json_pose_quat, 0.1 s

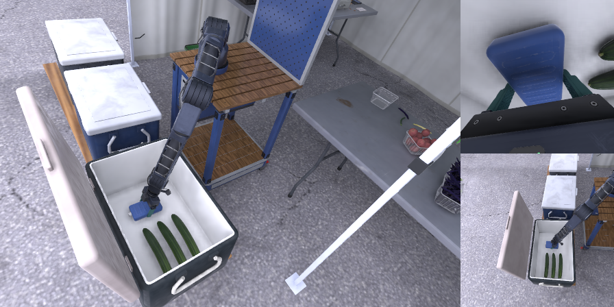R 749 350 54, 34 -1 -94, 3 100 0, 92. Camera 1043 1151 1444, -50 -48 -72, -81 56 18
{"arm": {"position": [0.749, 0.350, 0.054], "rotation": [0.173, 0.014, 0.985, -0.003], "gripper": 0.092}}

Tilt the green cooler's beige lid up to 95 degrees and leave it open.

{"arm": {"position": [0.748, 0.350, 0.053], "gripper": 0.110}}
